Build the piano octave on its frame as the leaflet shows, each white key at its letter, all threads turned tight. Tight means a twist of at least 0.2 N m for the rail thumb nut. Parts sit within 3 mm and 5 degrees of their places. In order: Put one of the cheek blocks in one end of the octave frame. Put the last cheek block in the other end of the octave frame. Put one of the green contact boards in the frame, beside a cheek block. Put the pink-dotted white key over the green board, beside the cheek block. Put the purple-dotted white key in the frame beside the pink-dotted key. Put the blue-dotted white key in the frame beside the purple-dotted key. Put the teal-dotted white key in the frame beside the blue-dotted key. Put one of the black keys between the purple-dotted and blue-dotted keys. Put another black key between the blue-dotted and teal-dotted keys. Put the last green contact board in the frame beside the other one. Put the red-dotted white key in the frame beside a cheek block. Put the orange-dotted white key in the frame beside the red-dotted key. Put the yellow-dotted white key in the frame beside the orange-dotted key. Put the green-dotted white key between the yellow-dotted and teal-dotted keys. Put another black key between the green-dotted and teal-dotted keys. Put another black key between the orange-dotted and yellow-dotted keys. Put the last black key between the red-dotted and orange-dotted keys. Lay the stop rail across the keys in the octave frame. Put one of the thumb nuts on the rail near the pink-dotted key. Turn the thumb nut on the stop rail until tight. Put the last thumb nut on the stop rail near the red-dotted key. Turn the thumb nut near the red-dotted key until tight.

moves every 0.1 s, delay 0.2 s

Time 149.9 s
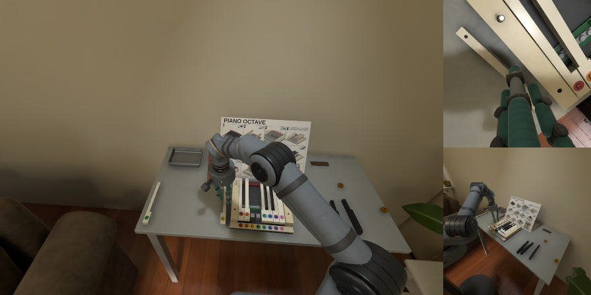C541 R507685382509600500599491494031e533587339

R500505500
R500505500
R500506500
R500506500
R500505501
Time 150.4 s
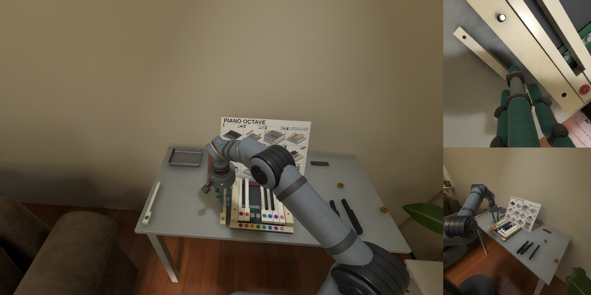C541 R507688382509600500599491494031e533590339

R500505500
hold
hold
R500500500500501500483
hold
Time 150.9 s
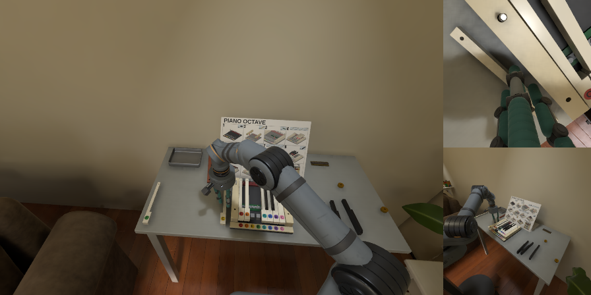C541 R507690382509600500599491494030e533592340

R500500500500500500500
hold
R500500500
hold
hold
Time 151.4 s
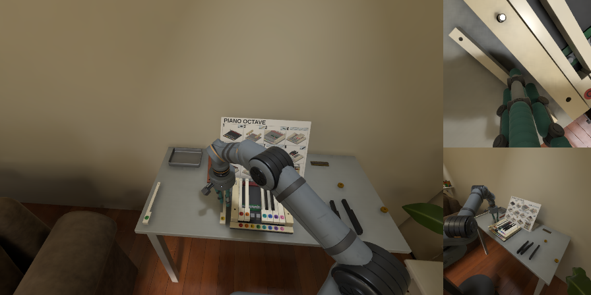C541 R507690382509600500599491494021e533592340

R500495500
R500487500
R500476500
R501466500
R507462500
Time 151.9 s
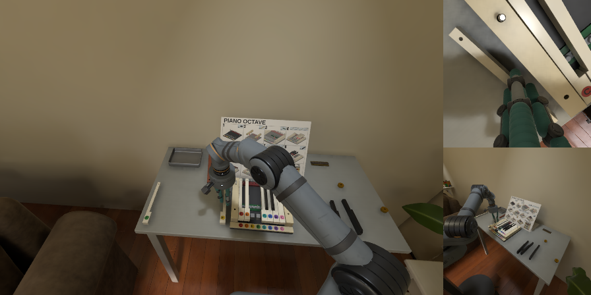C541 R507688382508600500599492494020e533590339

R517461500499501501500
R529469501500501502500
R541483501500501503500
R546494500499502504500e537492491
R547499501499502504500
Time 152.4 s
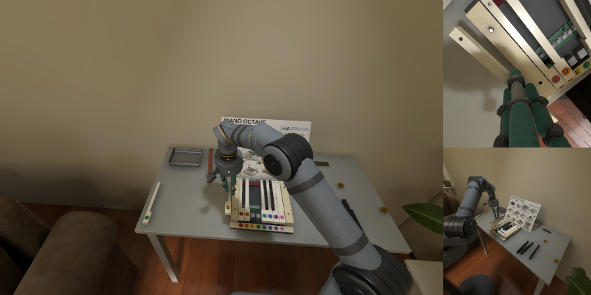C541 R515669383507600501600494493020e541577335

R541506500500502504500
R531514501
R519519500500501501500
R508518501
R502512500
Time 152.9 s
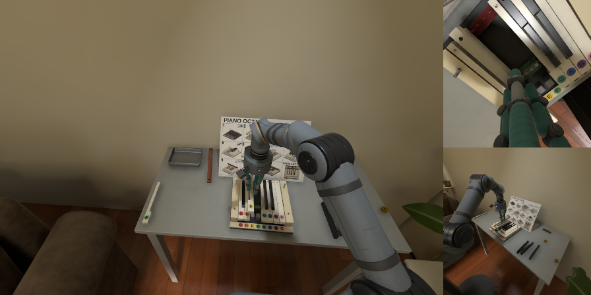C541 R537670383500600501600500490020e558574332

R500505500
hold
hold
hold
R500500500500500497500
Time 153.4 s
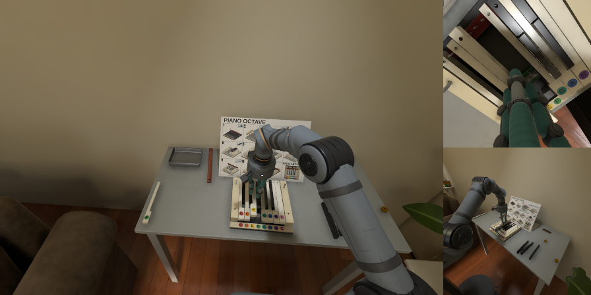C541 R539675383499600501599501490020e559577333

R499501500500499493500
R499503500500499493500
R499505500
R501505500
R501505500
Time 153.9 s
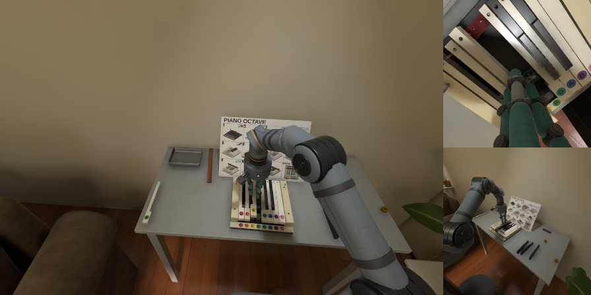C541 R539676383507600501599493491020e556577333

R500506500
R499506500
R500506500
R500506500
R500505500
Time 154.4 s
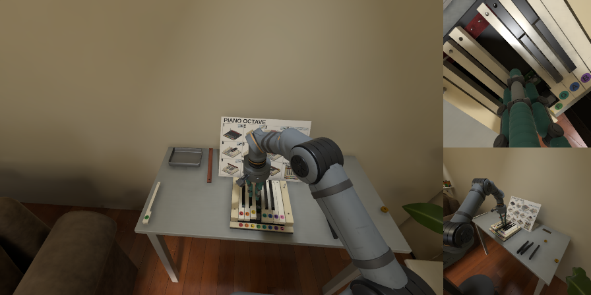C541 R539679383507600501599493490020e555579334

R500503500
hold
hold
R500500500500500500510
R500500500500500500505
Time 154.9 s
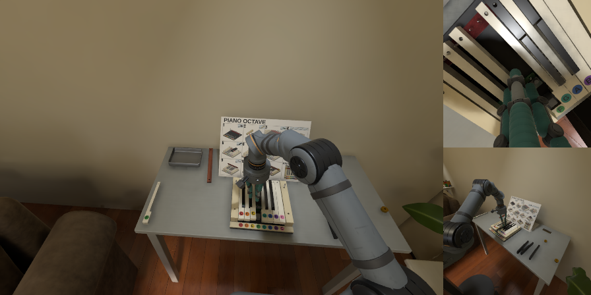C541 R539681383507600501599493490020e555580335

hold
hold
hold
R500494500
R500486500500500500508
R490482500
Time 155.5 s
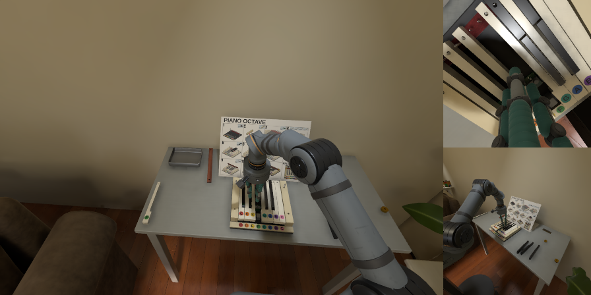C541 R539681383507600501599493490026e555580334

R477484499
R463490499500500500500e481502501
R454497498500500501500
R450500498
R449500498500500501500
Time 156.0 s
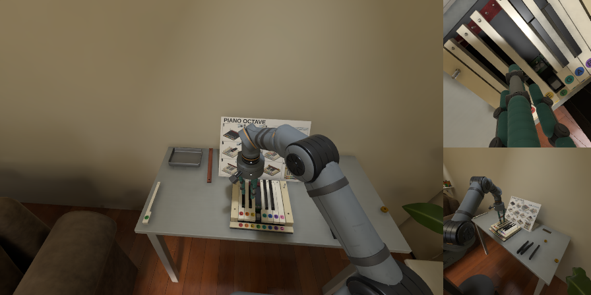C541 R530674382506600501599494490034e551578334

R449500498500500502500
R450500498
R450500498501499502500
R449500498e469513503
R450500498501500502500
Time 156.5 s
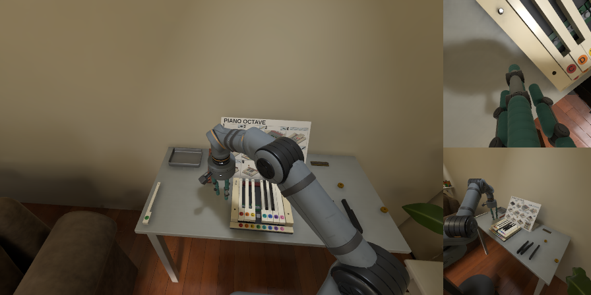C541 R502674381504600500599496490034e533582337

R450500498
R450501498
R449500499501499502500
R449500498
R450499498501500502500
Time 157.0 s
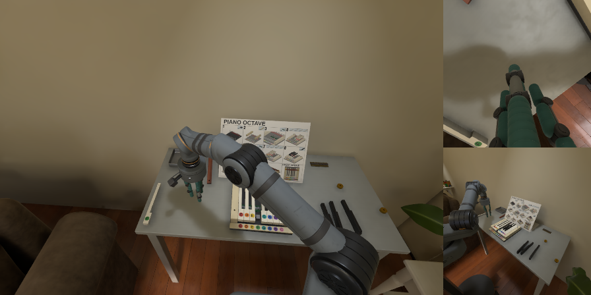C541 R474676380502600501600498491034e515590340

R449500498501500502500
R449500499501500502500e460517500
R450500498501500502500
R450500498
R456505499501499502500
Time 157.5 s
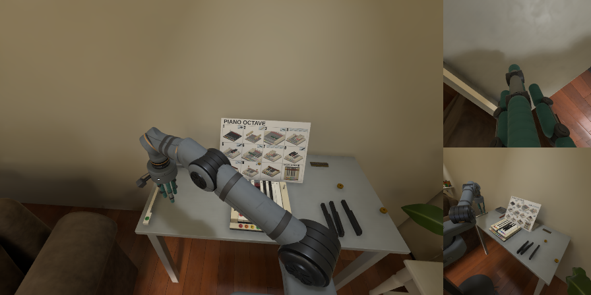C541 R447675380499600501600501491034e493596342

R465514499
R479518500
R490518501
R498512502
hold
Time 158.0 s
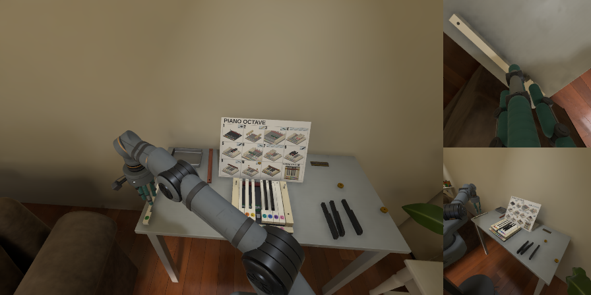C541 R426679378498600501600502492034e473604340

hold
R499500500
hold
hold
R500502500
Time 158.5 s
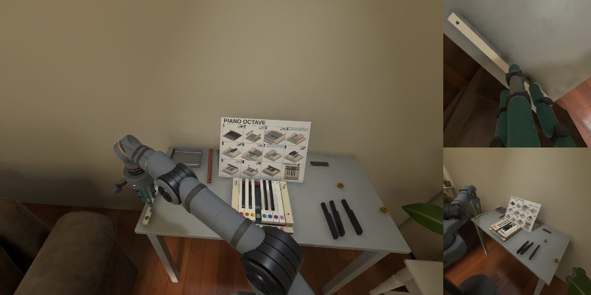C541 R426682379497600502600503492034e473607340

R500504500
R500506500
R500506500
R500506500
R500505500
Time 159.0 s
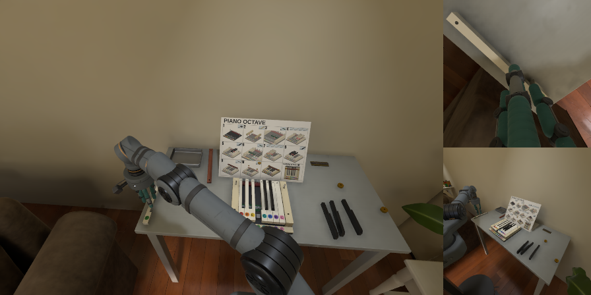C541 R426684379497600502600503492034e473607340

R500505500
R500506500
R500506501
R500506501
R500505500
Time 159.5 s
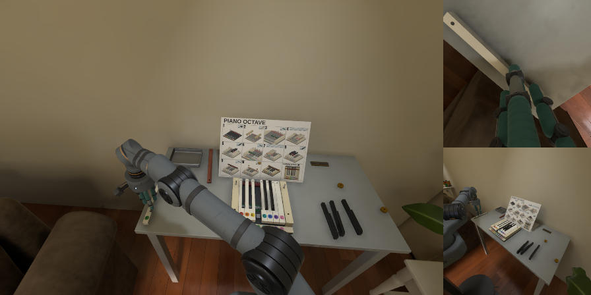C541 R425687379497600502600503492034e473609340

R500505500
R500506500
R500506500
hold
hold
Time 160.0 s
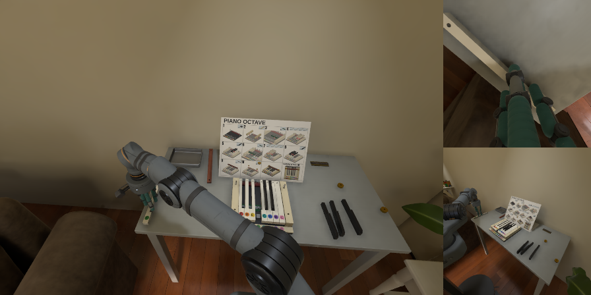C541 R426690379497600502600503492034e473611340

hold
R500500500500500500480
hold
hold
hold
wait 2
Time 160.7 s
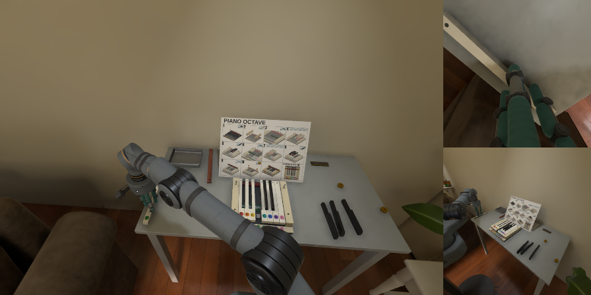C541 R425691379497600502600503492032e473612340

hold
hold
hold
hold
R500496500
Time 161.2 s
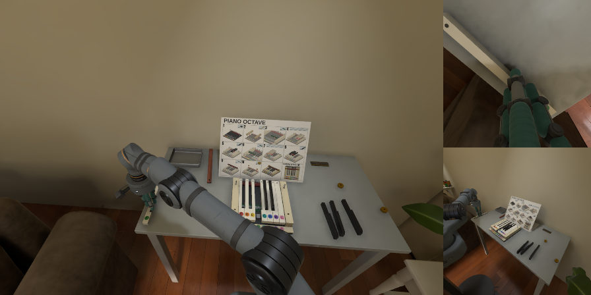C541 R426691379497600502600503492021e473612340

R500488500
R501476500
R502465500e503481499
R508460500
R520460499
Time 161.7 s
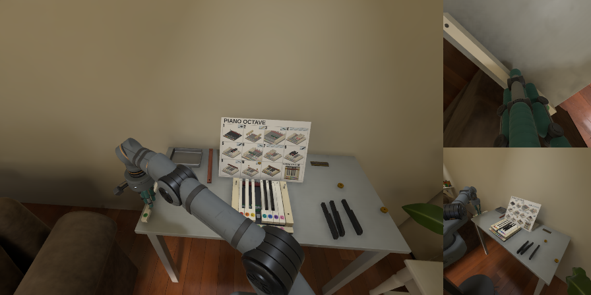C541 R426683379497600503600503492020e473608340

R534468499
R546483499
R552495499
R552500499499501499500
R552500498
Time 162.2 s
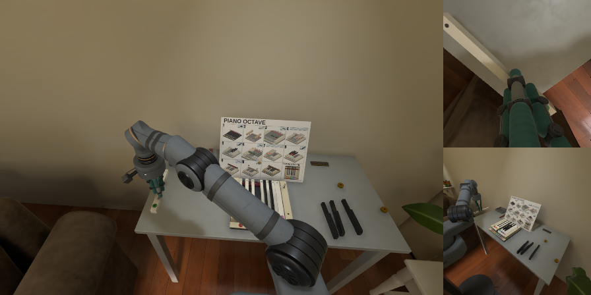C541 R442668379497600503600504492020e487593340

R552500498
R553500499e543490495
R552500500
R552500500
R551500499499500499500
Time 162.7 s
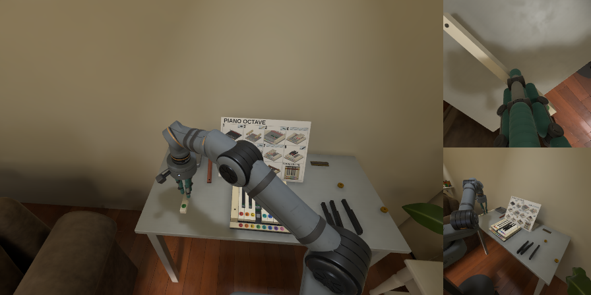C541 R470667378497600503600503491020e513585337

R552500499
R552500499
R552500499499501499500
R551500500
R551500500e532494491
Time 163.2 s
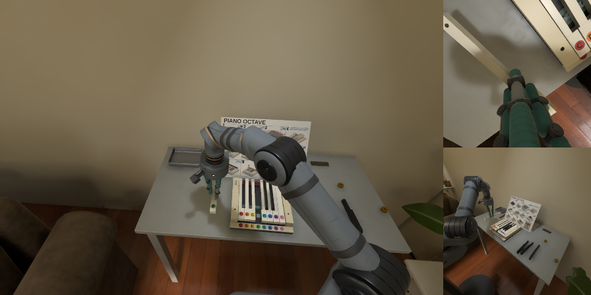C541 R499668378498600503600503491020e534578332

R551500499
R552500499
R551500500
R547504500
R538511500
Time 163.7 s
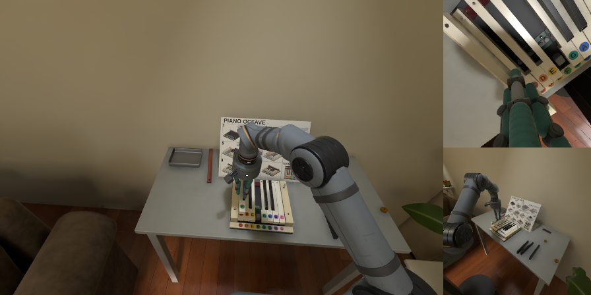C541 R527668377498600503600502491020e552573327

R526517500
R513519500
R504515500
hold
hold
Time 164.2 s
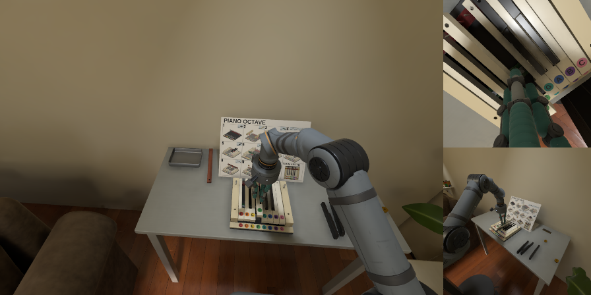C541 R542675377499600502600501490020e562574326

hold
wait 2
R500501501
R500502501
R500504500
R499505500
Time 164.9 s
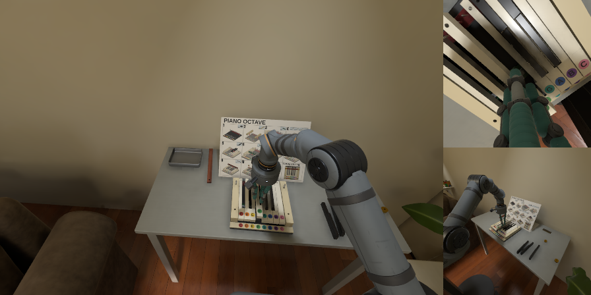C541 R542676377499600502600501490020e562575327

R500506500
R500505500
R500505500
R500505500
R500506500
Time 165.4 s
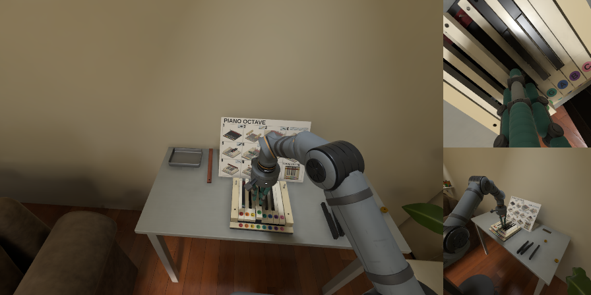C541 R542679377499600502600501490020e561576328

R500506500
R500506500
R500504500
hold
hold
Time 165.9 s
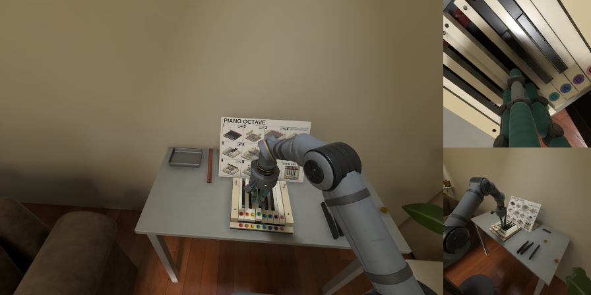C541 R542682377499600502600501490020e561578328

R500500500500500500510
R500500500500500500505
hold
R500494500
R500486500500500500506
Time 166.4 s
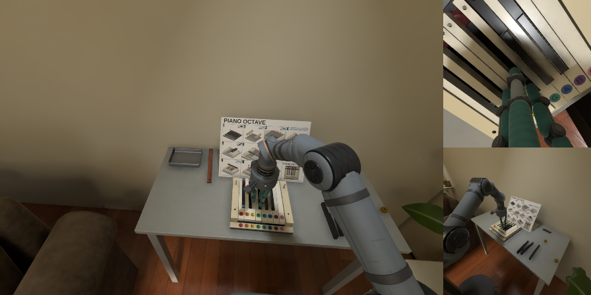C541 R542682377499600502600501490026e561578328

R509482499e507492493
R521484496
R535489494500500500500
R544496493499499500500
R548500493
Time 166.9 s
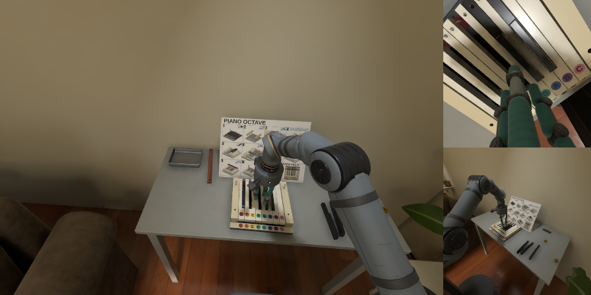C541 R547676377499600503600501490032e564575325

R550501492
R550500491500499499500
R549499491e525499490
R549500492e526501491
R550500492499499500500e527502493
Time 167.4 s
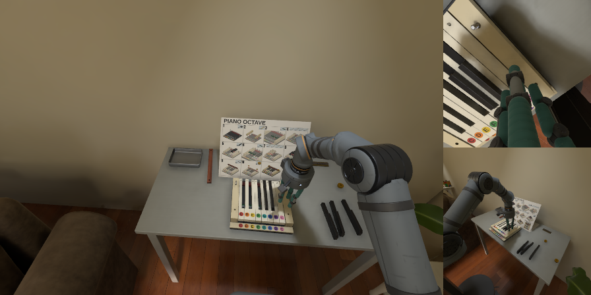C541 R572675372499600502600501492032e578571320

R550500492
R549500492
R549500492500499499500
R549500492
R549500492499499499500
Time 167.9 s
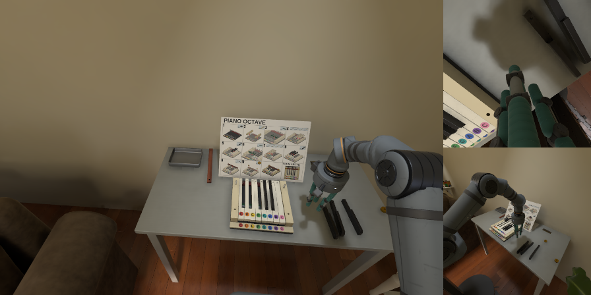C541 R600675367499600502600501493032e593571316

R550500492
R549500492
R549500492500499500500e526509495
R543505493e524513498
R535514495e519514499
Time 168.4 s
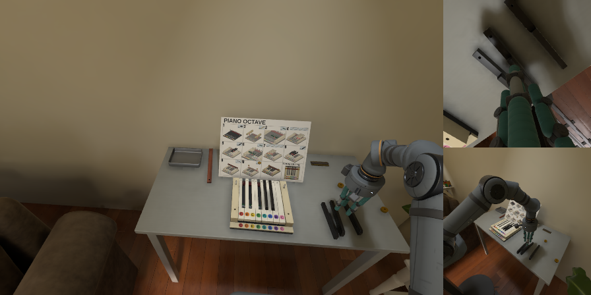C541 R627675362500600501600500495032e607573314

R521518497e512513501
R509518499
R502512500
R500505500
R500501500500500499500
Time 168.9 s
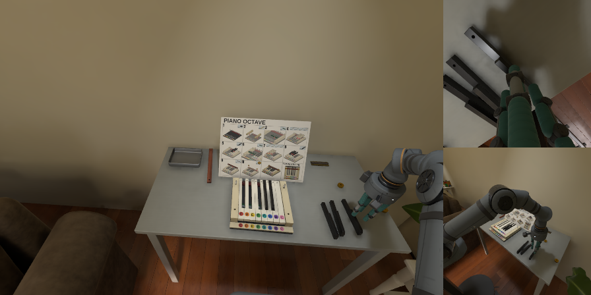C541 R642681359499600500600501496032e617580314

hold
hold
R499502500
R500504500
R500505501500499500500
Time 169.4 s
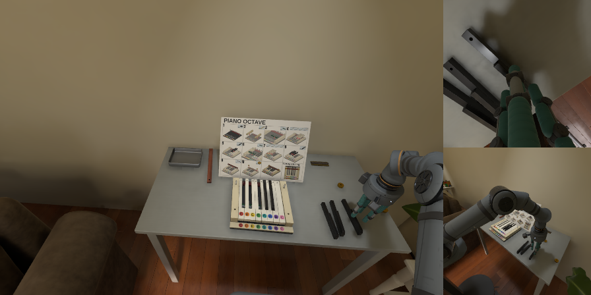C541 R643683360500600500600500496032e617581314

R500506502
R500506501
R500505500
R500505500
R500506500
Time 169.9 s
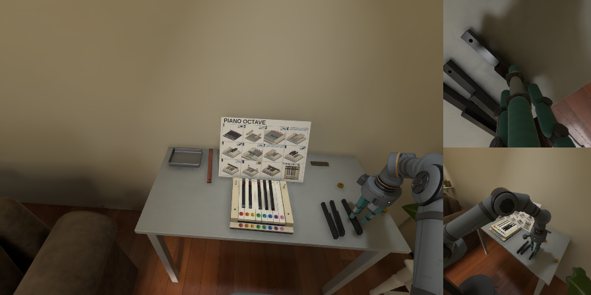C541 R643685360500600500600500497032e617582315

R500506500
hold
hold
hold
R500500500501500501479
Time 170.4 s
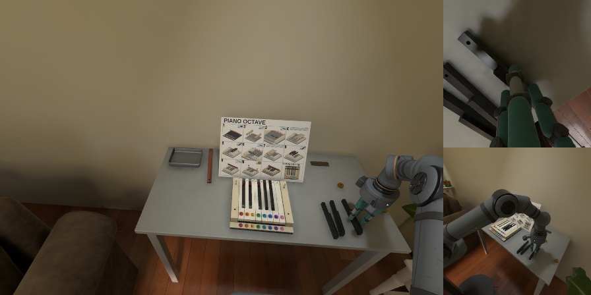C541 R643688360500600500600500497032e617584316

hold
R500500500500500500500
R500500500
hold
hold
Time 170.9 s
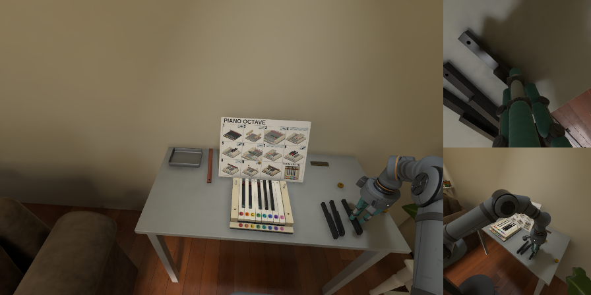C541 R643688360500600501600500497020e618584316

hold
hold
R500496500
R500487500
R499475500
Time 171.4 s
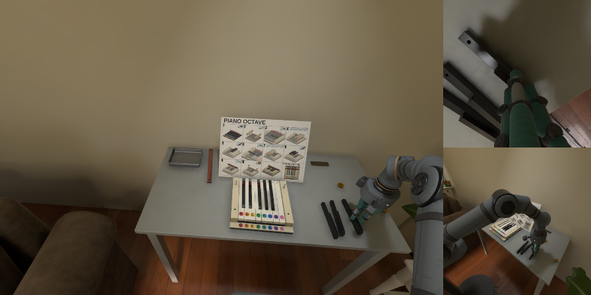C541 R643688360500600501600500497018e618584315

R498463500
R491458502
R478461505
R464471509499501500500e478485499
R453485511
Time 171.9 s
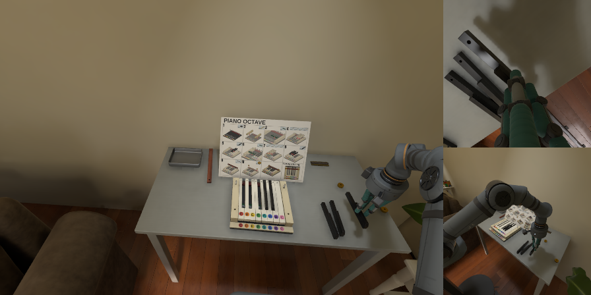C541 R641673360500600502600500497018e615575313

R449496512499501500500
R448500512
R448500513500501501500
R448499513500502501500
R448500512
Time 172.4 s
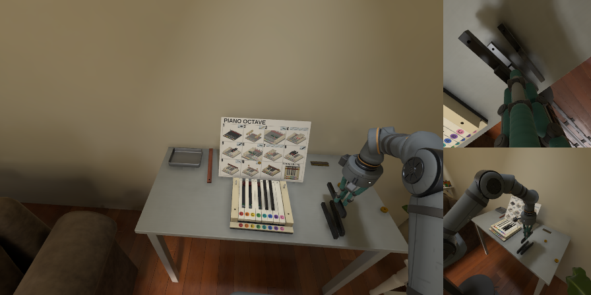C541 R617665366501600501600500495018e601568314

R448500512
R447500512500501501500e474502510
R447500512e474505511
R448500512e474506511
R448499513500501500500
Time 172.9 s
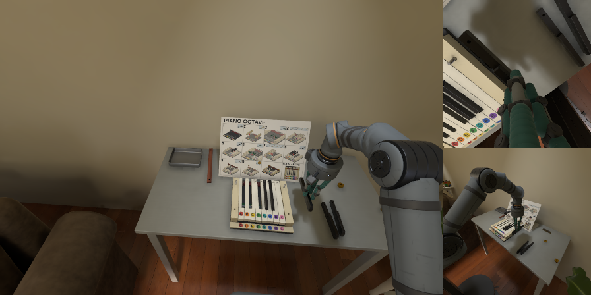C541 R588665373500600501600500493018e586567319

R448500513
R448500513501501501500
R452504512501501501500
R461511509
R473516507
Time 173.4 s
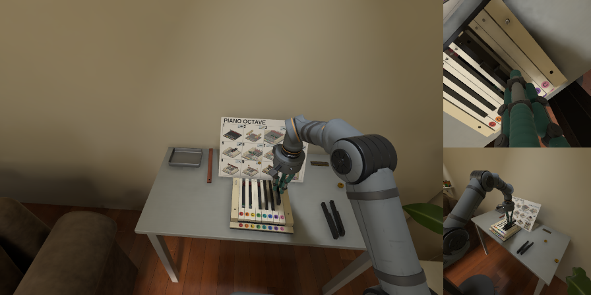C541 R559665381499600500600501491018e571570326

R486518503
R496515501
R500507500
hold
R500500500
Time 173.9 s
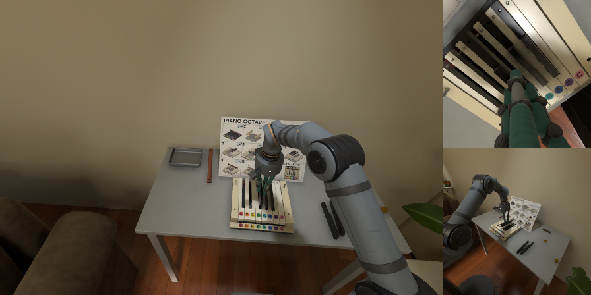C541 R546672384499600501600501490018e563575332

hold
hold
R500501500501500499500
R499503500502500499500
R499504499
R500505499
